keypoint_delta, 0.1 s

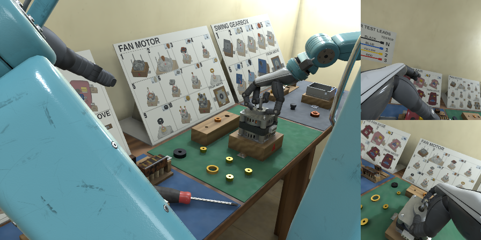R 220 379 836, -23 93 -29, -77 0 64, 20, tips 17 22 107, 17 70 108, 6 45 63. L -130 112 371, 33 50 80, 89 13 -44, 96, tips 15 12 123, 21 -106 124, 4 -106 125. Base. Camera 484, 1 43 90, 100 -2 0

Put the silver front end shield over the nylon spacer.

R500500500488499510512499490t500503500i500497499m500500500 B500500500
